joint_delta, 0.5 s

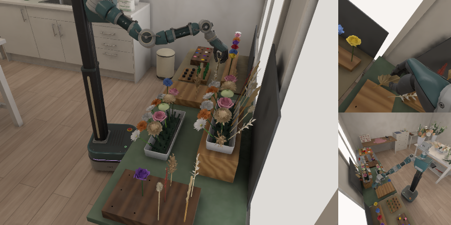R joints 57 18 -21 54 18 -72 21, 763 -252 264, 0 3 -100, 97 -25 -1, 10, tips 15 34 125, 24 59 126, 6 60 125, -10 40 67, -21 39 60. Torso joints 886. Base. Camera 494 -1661 893, -1 81 -59, 100 3 3

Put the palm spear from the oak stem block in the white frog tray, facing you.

R500500500500500500500490t500507500i500491500m500492500r500500500l500500499 B500500500
